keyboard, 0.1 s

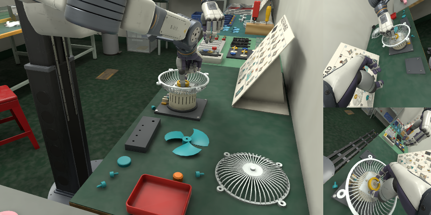R 77 357 842, 0 100 -1, 27 1 96, 22, tips 13 20 124, 16 70 125, 7 44 64, -10 41 57, -22 41 52. L 185 267 1077, 0 100 -1, -19 1 98, 24, tips 15 -27 124, 24 -66 126, 7 -67 125, -10 -41 66, -21 -39 60. Base. Camera 459, 0 48 88, 100 0 0

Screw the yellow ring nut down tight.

R> a1 e6 x15
